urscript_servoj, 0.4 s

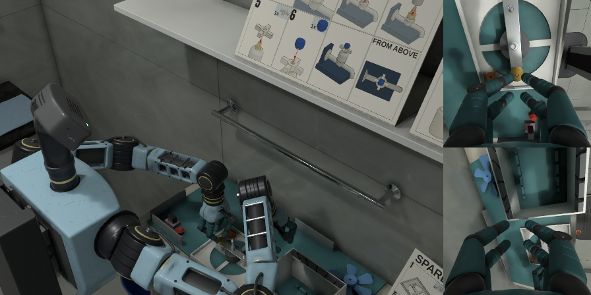R joints 50 75 -44 127 -110 91 60, 448 -306 179, 33 -6 -94, -91 22 -34, 23, tips 19 -19 131, 19 20 131, -19 19 131, -19 -19 131. L joints 67 -1 -79 79 64 -96 73, 421 -86 67, 0 0 -100, -100 6 0, 10, tips 19 14 131, 19 -12 130, -19 -13 131, -19 13 131. Torso joints 684. Camera -334 -983 1264, 53 60 -60, 72 -69 -5
servoj([0.8646, 1.3042, -0.7612, 2.2206, -1.9285, 1.5829, 1.0421]) # right
rq_move(202) # right
set_thumb([0.019, -0.019, 0.131]) # right
set_index([0.019, 0.020, 0.131]) # right
set_middle([-0.019, 0.019, 0.131]) # right
set_ring([-0.019, -0.019, 0.131]) # right
servoj([1.1610, -0.0190, -1.3769, 1.3781, 1.1238, -1.6728, 1.2712]) # left
rq_move(232) # left
set_thumb([0.019, 0.014, 0.131]) # left
set_index([0.019, -0.012, 0.130]) # left
set_middle([-0.019, -0.013, 0.131]) # left
set_ring([-0.019, 0.013, 0.131]) # left
set_torso([0.684])

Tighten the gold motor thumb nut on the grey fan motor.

servoj([0.8653, 1.3055, -0.7601, 2.2200, -1.9261, 1.5830, 1.0407]) # right
set_thumb([0.019, -0.020, 0.132]) # right
set_index([0.019, 0.021, 0.132]) # right
servoj([1.1974, -0.0349, -1.4144, 1.3230, 1.1633, -1.6292, 0.7551]) # left
rq_move(227) # left
set_thumb([0.018, 0.013, 0.131]) # left
set_index([0.019, -0.016, 0.133]) # left
set_ring([-0.019, 0.014, 0.131]) # left
